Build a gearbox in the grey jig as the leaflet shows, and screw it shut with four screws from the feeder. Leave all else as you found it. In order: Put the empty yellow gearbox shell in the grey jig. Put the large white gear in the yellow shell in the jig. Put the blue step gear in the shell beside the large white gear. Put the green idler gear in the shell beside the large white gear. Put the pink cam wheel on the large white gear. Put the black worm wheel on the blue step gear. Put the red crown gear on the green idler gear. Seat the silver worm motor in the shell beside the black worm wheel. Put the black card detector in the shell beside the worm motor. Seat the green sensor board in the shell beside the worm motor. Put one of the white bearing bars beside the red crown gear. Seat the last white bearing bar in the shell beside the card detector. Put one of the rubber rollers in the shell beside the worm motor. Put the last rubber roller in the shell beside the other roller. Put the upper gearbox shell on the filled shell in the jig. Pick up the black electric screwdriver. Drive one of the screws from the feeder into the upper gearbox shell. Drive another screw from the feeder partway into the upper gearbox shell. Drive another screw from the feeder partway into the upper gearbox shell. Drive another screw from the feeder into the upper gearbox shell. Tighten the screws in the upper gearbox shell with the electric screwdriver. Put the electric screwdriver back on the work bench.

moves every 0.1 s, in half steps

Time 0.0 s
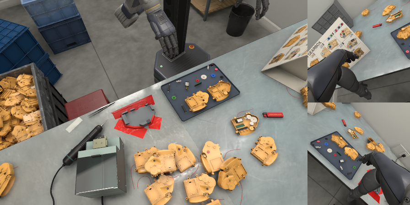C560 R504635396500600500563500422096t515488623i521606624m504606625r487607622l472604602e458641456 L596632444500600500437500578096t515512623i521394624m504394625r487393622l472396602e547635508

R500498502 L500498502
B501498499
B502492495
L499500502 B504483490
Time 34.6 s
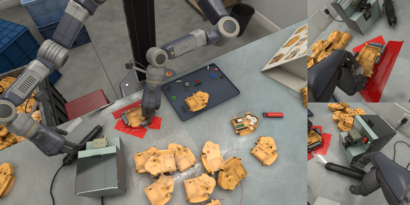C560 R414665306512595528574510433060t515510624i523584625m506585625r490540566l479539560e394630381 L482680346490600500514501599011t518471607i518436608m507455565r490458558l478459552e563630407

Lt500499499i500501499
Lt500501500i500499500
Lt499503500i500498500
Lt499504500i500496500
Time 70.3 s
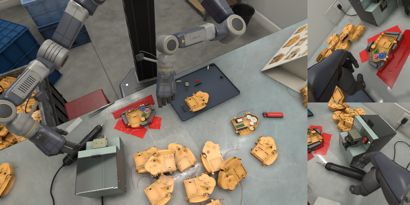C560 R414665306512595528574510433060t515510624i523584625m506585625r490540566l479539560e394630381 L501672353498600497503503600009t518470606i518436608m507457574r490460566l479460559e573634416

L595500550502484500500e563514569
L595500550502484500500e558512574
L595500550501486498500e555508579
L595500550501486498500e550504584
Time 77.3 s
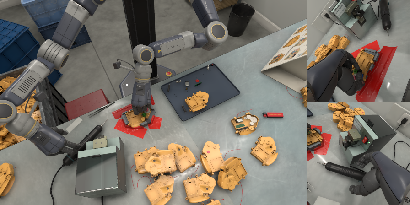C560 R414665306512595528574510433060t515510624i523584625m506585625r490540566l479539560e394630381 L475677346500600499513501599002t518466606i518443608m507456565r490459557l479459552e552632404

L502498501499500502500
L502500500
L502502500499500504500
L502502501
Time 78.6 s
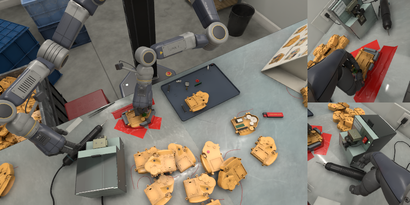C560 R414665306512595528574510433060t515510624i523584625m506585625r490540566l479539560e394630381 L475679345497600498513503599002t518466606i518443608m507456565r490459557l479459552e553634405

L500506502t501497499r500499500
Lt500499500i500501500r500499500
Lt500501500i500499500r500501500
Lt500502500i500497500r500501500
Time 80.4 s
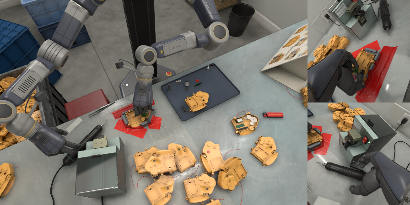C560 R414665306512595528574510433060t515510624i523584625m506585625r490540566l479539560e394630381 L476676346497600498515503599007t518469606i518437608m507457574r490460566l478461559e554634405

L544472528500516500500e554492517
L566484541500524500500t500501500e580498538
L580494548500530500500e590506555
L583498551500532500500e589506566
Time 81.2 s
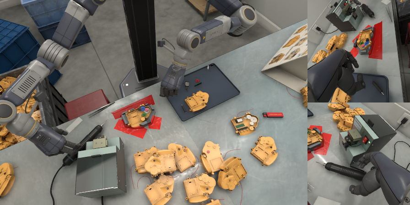C560 R414665306512595528574510433060t515510624i523584625m506585625r490540566l479539560e394630381 L508673365498600499554502584009t518470606i518436607m507457574r490460566l478461560e588633431

L585500551500532498500e557478585
L585500551500532498500
L585500551500532500500
L583504551502532500500
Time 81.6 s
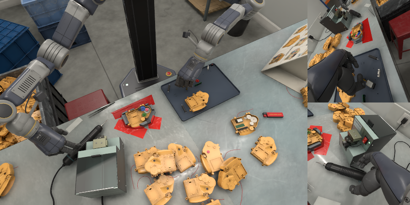C560 R414665306512595528574510433060t515510624i523584625m506585625r490540566l479539560e394630381 L527673376498600498572503569009t518470606i518436607m507457574r490460566l478461560e599629451

L576508547502526500500
L566514539500520498500
L547516529500512498500e504498540
L530514519502506500500
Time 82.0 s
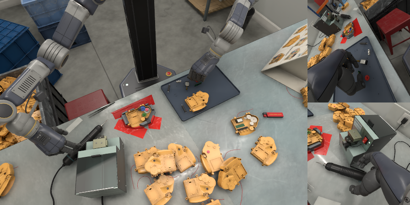C560 R414665306512595528574510433060t515510624i523584625m506585625r490540566l479539560e394630381 L541675385498600498582502557009t518470606i518436607m507457574r490460566l478461560e601628466

L515508509
hold
hold
hold
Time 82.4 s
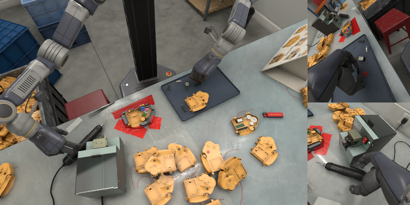C560 R414665306512595528574510433060t515510624i523584625m506585625r490540566l479539560e394630381 L542677385498600499583502556009t518470606i518436607m507457574r490460566l478461560e601628467

L499510504
L498524507
L499530504
L499530502
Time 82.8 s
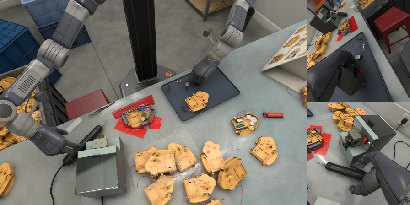C560 R414665306512595528574510433060t515510624i523584625m506585625r490540566l479539560e394630381 L542682386498600499583502556009t518470606i518436607m507457574r490460566l478461560e600631468

L499526502
L500518502
L500508502
hold
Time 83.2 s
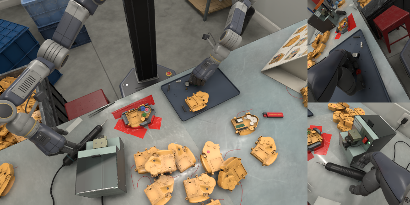C560 R414665306512595528574510433060t515510624i523584625m506585625r490540566l479539560e394630381 L542685386499600499583502556009t518470606i518436607m507457574r490460566l478461560e599633469

hold
Lt500496500i500504500
Lt500495500
Li500504500
Li500504500
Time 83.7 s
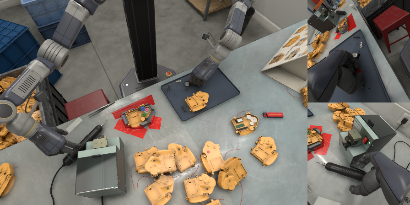C560 R414665306512595528574510433060t515510624i523584625m506585625r490540566l479539560e394630381 L542685386499600499583502556003t517466606i518439607m507457574r490460566l478461560e599633469

Li500504500
Lt500502500i500500501
Lt500500499i500502499m500500499r500499499l500500499
Lt501499499i501504499m500500497r500500497l501500497
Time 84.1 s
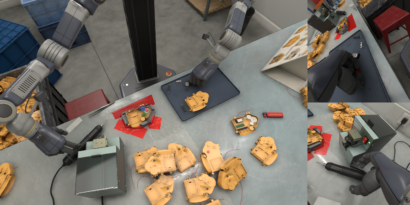C560 R414665306512595528574510433060t515510624i523584625m506585625r490540566l479539560e394630381 L542685386498600499583502556003t517466606i518440608m507457574r490460565l478461559e599633468

Lt501498499
Lm500500497r500500497
Lt499497499i500503499m500500497r500500497l500500498
Lm500500497l500500498
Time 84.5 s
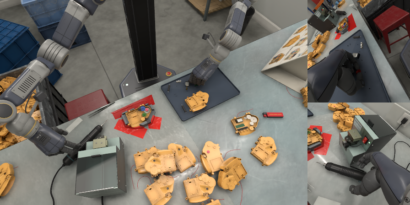C560 R414665306512595528574510433060t515510624i523584625m506585625r490540566l479539560e394630381 L542685386498600499583502556003t518467606i519441608m507457570r490460562l479461556e599633468

Lm500500497r500499498l500499498
Lt501496498m500500497
L500494502
L500484502m500499499r499499499l500499499
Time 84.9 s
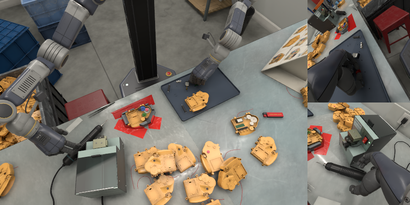C560 R414665306512595528574510433060t515510624i523584625m506585625r490540566l479539560e394630381 L542685386499600499583501556003t518466606i518441608m507456567r490459560l479460554e599633469

L498470499498498500500
L490458494498496500500e510478483
L470460481500490500500
L449468463500480500500
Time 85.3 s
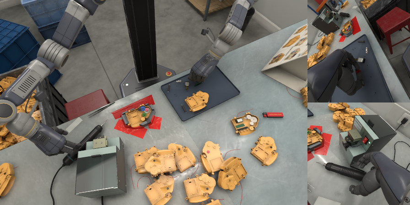C560 R414665306512595528574510433060t515510624i523584625m506585625r490540566l479539560e394630381 L539677384499600499580502560003t518466606i518441608m507456566r490459559l478459554e601629465

L429482450500474500500
L419494442500470500500
L414498439500468500500
L414498439498468500500
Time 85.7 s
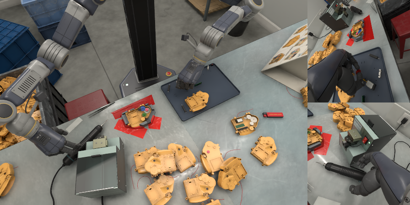C560 R414665306512595528574510433060t515510624i523584625m506585625r490540566l479539560e394630381 L522675371499600499565501576003t518466606i518441608m507456566r490459559l478459554e596631445

L417498441498468499500e444512403
L417500441500468498500e434508403
L416500439498468500500e423508408
L417500441498468500500e417506416
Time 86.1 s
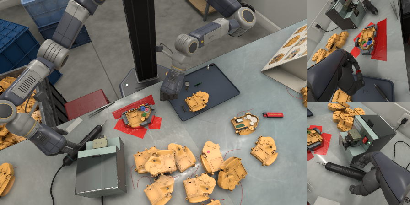C560 R414665306512595528574510433060t515510624i523584625m506585625r490540566l479539560e394630381 L503675357499600499546501589003t518466606i518441608m507456566r490459559l478459554e582633423

L417498441498468500500e410498420
L419498440498468500500e405492427
L424502445500470500500e404488440
L432506451500474500500e410488453
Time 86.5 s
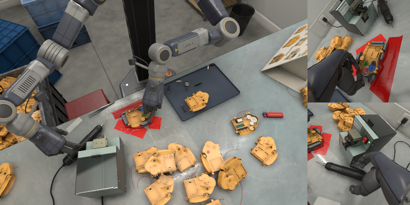C560 R414665306512595528574510433060t515510624i523584625m506585625r490540566l479539560e394630381 L484675344499600499523501597003t518466606i518441608m507456566r490459559l478459554e561631407

L454510466498482499500
L477514481498490499500
L492510494
hold
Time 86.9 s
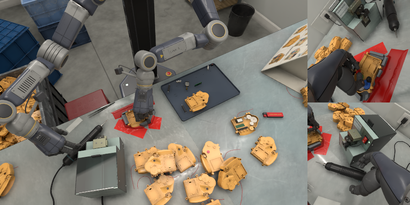C560 R414665306512595528574510433060t515510624i523584625m506585625r490540566l479539560e394630381 L477677338500600499514501599003t518466606i518441608m507456566r490459559l478459554e551630403

hold
hold
L500502502501500504500
L500502502502500508500t500497499i501504498
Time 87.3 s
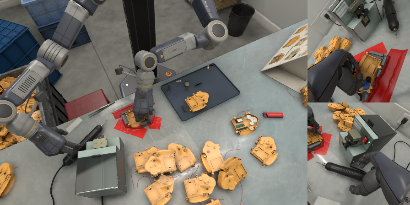C560 R414665306512595528574510433060t515510624i523584625m506585625r490540566l479539560e394630381 L477678338499600499515501599003t518466606i518441608m507456566r490459559l478459554e551631403

L500502502502498508500
L500500502501500506500
hold
hold
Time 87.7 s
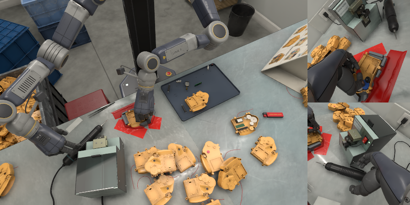C560 R414665306512595528574510433060t515510624i523584625m506585625r490540566l479539560e394630381 L477678338495600500514500599003t518467607i519442608m507456566r490459559l478459554e552632404

L500502502
L500506502
L500508502
L502508501
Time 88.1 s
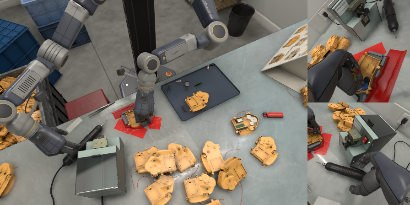C560 R414665306512595528574510433060t515510624i523584625m506585625r490540566l479539560e394630381 L476679338495600500514501599003t518467607i519442608m507456566r490459559l478459554e552633404

hold
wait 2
L501498504t500498499i500501499
Lt499500500i500501500
Lt500502500i500498500
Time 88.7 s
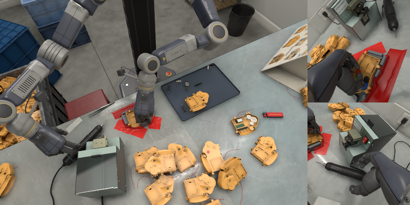C560 R414665306512595528574510433060t515510624i523584625m506585625r490540566l479539560e394630381 L477680338495600500514501599003t518467607i518442608m507456566r490459559l478459554e552633405

Lt500503500i500497500
Li500495500
Lt500501500i499496500m500501504r500500502l500501502
Lm500501505l501502503
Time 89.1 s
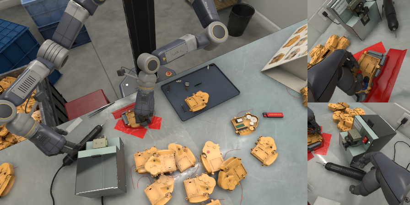C560 R414665306512595528574510433060t515510624i523584625m506585625r490540566l479539560e394630381 L477680338495600500514501599008t517470607i518437608m507456567r490459559l478459554e552633405

Lm499500506l500501502
Lm499500504r500500502l500500502
Lr500500502l500500502
hold
Lm500500501r500500502l501500502
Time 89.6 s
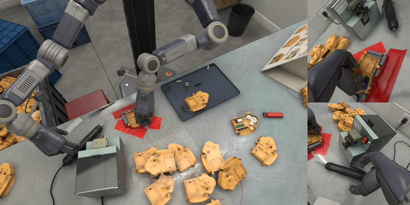C560 R414665306512595528574510433060t515510624i523584625m506585625r490540566l479539560e394630381 L477680338495600500514501599008t517469607i518436608m506457573r490459563l478460558e552633405

Li500501500r500500502
L500494502r500500502l501500501
L500486502
L503474505500502500500r500501501l500501501
L508464508500506500500
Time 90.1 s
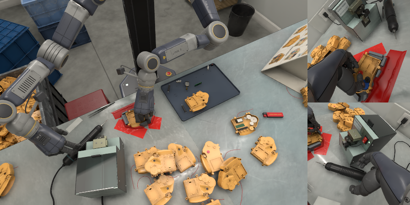C560 R414665306512595528574510433060t515510624i523584625m506585625r490540566l479539560e394630381 L477677339495600500515500599008t517469607i518437608m506457574r490459565l479461559e552632404

L518466514500516500500t500502500i500498500e529484501
L529478526502526500500
L539490531502532500500
L539496531500534500500
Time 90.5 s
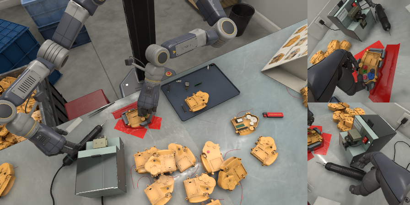C560 R414665306512595528574510433060t515510624i523584625m506585625r490540566l479539560e394630381 L483672343495600502532500595011t517471607i518435608m506457574r490460566l478461560e562631407

L539500533501536498500
L539500533501536498500
L539500533500536500500e544496528
L539500533500536500500
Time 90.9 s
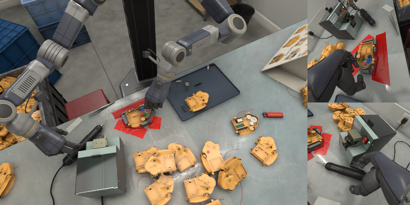C560 R414665306512595528574510433060t515510624i523584625m506585625r490540566l479539560e394630381 L491672350497600503557499582011t517471607i518435608m506457574r490460566l478461560e573631414

L539498531500536498500
L539498533501536498500
L539500533501536498500
L539500533500536498500
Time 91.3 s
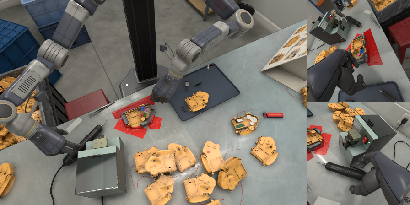C560 R414665306512595528574510433060t515510624i523584625m506585625r490540566l479539560e394630381 L500672357500600503577498564011t517471607i518435608m506457574r490460566l478461560e580631420

L539500533500536498500
L539498533500536498500e522496521
L539498531500536500500e519494520
L541500533500538500500e517496518
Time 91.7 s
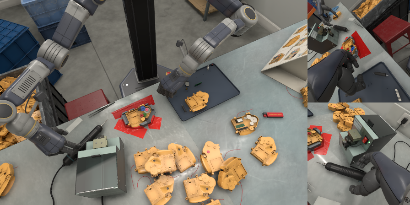C560 R414665306512595528574510433060t515510624i523584625m506585625r490540566l479539560e394630381 L508672364501600502592498540011t517471607i518435608m506457574r490460566l478461560e586631426

L541500533500536498500
L539500533500536498500
L539500533500536498500
L539500533500536498500
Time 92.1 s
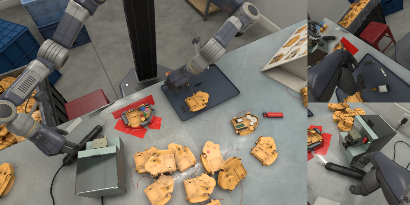C560 R414665306512595528574510433060t515510624i523584625m506585625r490540566l479539560e394630381 L517673371503600501599497513011t517471607i518435608m506457574r490460566l478461560e589631431

L542502535500534498500
L547510538500532498500e514498523
L542516537500524500500e515500525
L532516527500512500500
